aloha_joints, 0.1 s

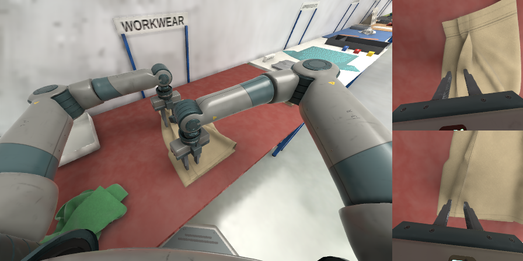R joints 96 8 -99 122 -90 80 -105, 400 49 32, 0 0 -100, 63 -78 0, 38. L joints 84 36 -84 98 85 -94 96, 629 187 34, 0 0 -100, 57 -82 0, 38. Torso joints 596. Base. Head 5 47. Camera 135 8 521, 68 6 -73, 8 -100 0
[1.469, 0.626, -1.460, 1.702, 1.490, -1.633, 1.678, 0.30, 1.670, 0.144, -1.723, 2.134, -1.568, 1.405, -1.837, 0.30, 0.596, 0.000, 0.000, 0.000, 0.085, 0.819]

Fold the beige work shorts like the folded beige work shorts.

[1.453, 0.628, -1.468, 1.700, 1.477, -1.618, 1.587, 0.30, 1.652, 0.142, -1.739, 2.131, -1.590, 1.399, -1.809, 0.30, 0.596, 0.000, 0.000, 0.000, 0.084, 0.819]
